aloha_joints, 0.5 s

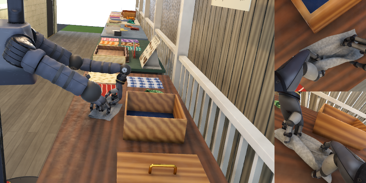R joints 61 14 -100 105 20 -92 129, 465 35 21, 12 24 -96, 90 -44 0, 78, tips 15 -2 125, 23 91 125, 6 92 125, -10 40 66, -21 39 60. L joints 57 11 -48 47 56 -107 10, 528 144 37, -83 12 -55, -51 25 82, 17, tips 14 -30 124, 24 -60 127, 6 -64 124, -10 -43 56, -22 -42 51. Torso joints 695. Base. Camera 152 -1453 686, 32 89 -33, 95 -31 8
[0.987, 0.196, -0.836, 0.827, 0.970, -1.862, 0.180, 0.18, 0.014, -0.030, 0.124, 0.024, -0.060, 0.127, 0.006, -0.064, 0.124, -0.010, -0.043, 0.056, -0.022, -0.042, 0.051, 1.071, 0.241, -1.739, 1.828, 0.350, -1.603, 2.249, 0.82, 0.015, -0.002, 0.125, 0.023, 0.091, 0.125, 0.006, 0.092, 0.125, -0.010, 0.040, 0.066, -0.021, 0.039, 0.060, 0.695, 0.000, 0.000, 0.000]

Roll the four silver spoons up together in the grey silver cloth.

[1.002, 0.209, -0.878, 0.832, 1.016, -1.853, 0.194, 0.03, 0.017, -0.048, 0.118, 0.022, -0.047, 0.122, 0.006, -0.058, 0.122, -0.010, -0.044, 0.056, -0.021, -0.041, 0.051, 1.074, 0.242, -1.737, 1.833, 0.353, -1.607, 2.248, 0.65, 0.015, 0.006, 0.125, 0.023, 0.080, 0.125, 0.006, 0.083, 0.125, -0.010, 0.040, 0.065, -0.021, 0.039, 0.060, 0.693, 0.000, 0.000, 0.000]
